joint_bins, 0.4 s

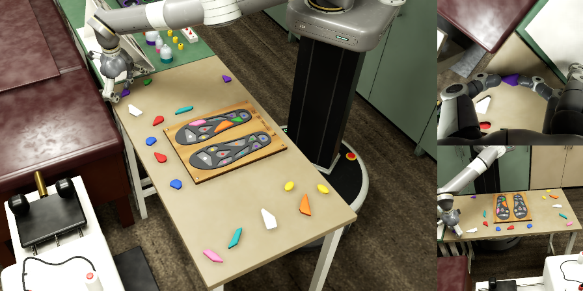R joints 22 88 -66 65 51 82 65, 456 -548 9, -6 -1 -100, -99 -13 6, 31, tips 0 -29 158, 30 117 163, 0 25 160, -30 117 163. Torso joints 819. Base. Camera 1303 375 986, -59 -37 -72, -52 85 -1

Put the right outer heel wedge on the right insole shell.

125 122 127 134 124 131 125 26 128 128 128 128 124 131 128 127 128 128 121 133 128 128 128 128
